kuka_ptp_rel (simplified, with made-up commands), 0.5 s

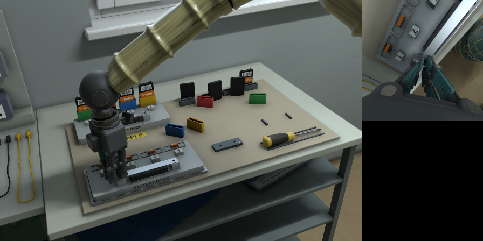R joints 123 -4 48 85 135 57 153, 732 199 76, 0 0 -100, -100 1 0, 8. Torso joints 499. Base. Camera 71 503 667, 66 -52 -54, -64 -76 -5

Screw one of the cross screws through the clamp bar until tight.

PTP_REL {A1 0.84, A2 -1.10, A3 -1.58, A4 -0.48, A5 2.41, A6 -0.65, A7 8.87}
GRIP(0.0)
